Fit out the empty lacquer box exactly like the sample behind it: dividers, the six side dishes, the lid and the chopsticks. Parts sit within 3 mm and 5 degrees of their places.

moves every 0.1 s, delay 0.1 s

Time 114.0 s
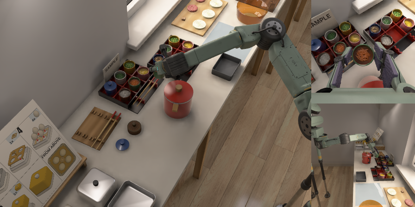C552 R509773514473573562591500541054e615719502

R530500549500487500500
R531500550500487500500
R530502550500488500500
R528509548500491500500
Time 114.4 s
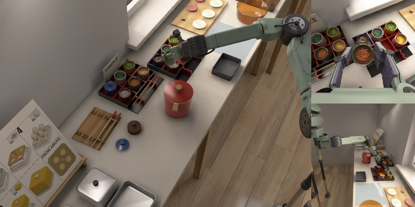C552 R521773534462573556582500557054e637722507

R526517546501494500500
R521528539501497500500e521518504
R515533530e514517503
R508531517500500500500
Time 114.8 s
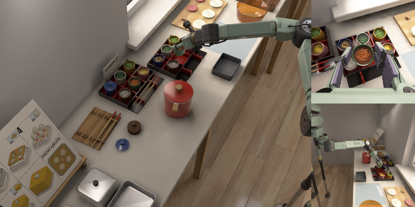C552 R531782552457573553578499563054e647729509

R504522508
R501511502
hold
hold
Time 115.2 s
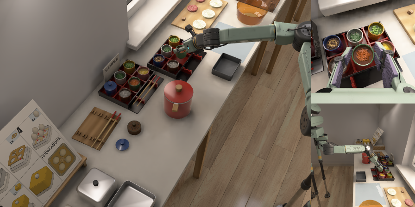C552 R532790555457573553578499563054e647732509

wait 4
R500499500
hold
hold
hold
R500506500500499500500
R499512500
